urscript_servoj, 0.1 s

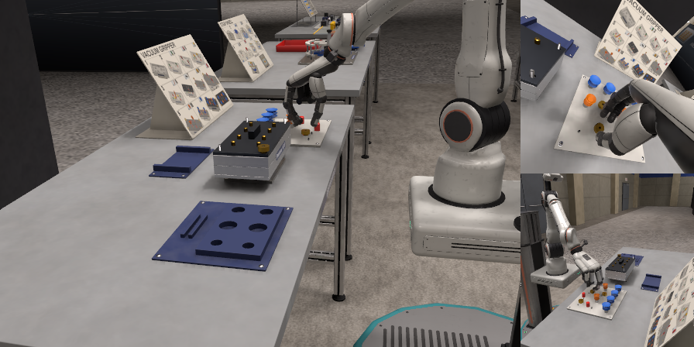R joints 41 -3 125 24 33 -59, 484 -271 48, -1 1 -100, 96 -27 -1, 31, tips 21 40 176, 34 93 178, 9 93 178, -14 57 94, -30 55 84. Torso joints 374. Base. Camera 252 1203 468, 23 -90 -37, -97 -23 -4
servoj([0.7231, -0.0596, 2.1821, 0.4275, 0.5809, -1.0293])
rq_move(196)
set_thumb([0.021, 0.040, 0.176])
set_index([0.034, 0.093, 0.178])
set_middle([0.009, 0.093, 0.178])
set_ring([-0.014, 0.057, 0.094])
set_little([-0.030, 0.055, 0.084])
set_torso([0.374])
set_base([0.000, 0.000, 0.0000])

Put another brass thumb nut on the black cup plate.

servoj([0.7189, -0.0580, 2.1946, 0.4451, 0.5542, -1.0322])
set_middle([0.009, 0.094, 0.178])
set_ring([-0.014, 0.058, 0.093])
set_little([-0.030, 0.056, 0.084])
set_base([0.000, 0.000, 0.0001])
